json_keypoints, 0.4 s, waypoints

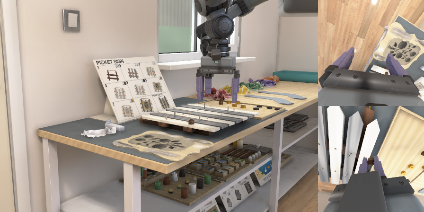R 369 -303 112, 0 0 -100, 8 -100 0, 21. L 278 305 182, 0 0 -100, 98 -18 0, 94. Base. Camera 195 1369 354, 24 -95 -19, -97 -24 0
{"right": {"points": [368.2, -303.4, 232.1, 367.0, -282.9, 112.2, 370.2, -323.5, 112.1]}, "left": {"points": [278.1, 305.4, 301.7, 334.0, 295.4, 181.6, 221.7, 315.5, 181.8]}, "base": [0.0, 0.0, 0.000]}

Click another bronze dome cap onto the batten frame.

{"right": {"points": [420.8, -165.3, 238.0, 417.2, -151.3, 118.0, 424.7, -179.3, 118.0]}, "left": {"points": [278.1, 305.5, 301.8, 334.1, 295.5, 181.7, 221.8, 315.5, 181.8]}, "base": [0.1, 0.1, 0.000]}
